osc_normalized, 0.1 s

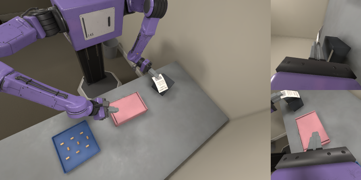R 548 -165 148, 29 70 -65, 92 -39 0, 0. L 498 192 135, 98 18 -9, -10 3 -100, 0. Base. Camera 720 -294 777, -29 41 -87, 60 78 16

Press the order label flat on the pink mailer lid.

[0.000, 0.000, 0.000, 0.000, 0.000, 0.000, 1.00, 0.060, -0.097, 0.027, 0.009, -0.002, -0.151, 1.00, 0.000, 0.000, 0.000]
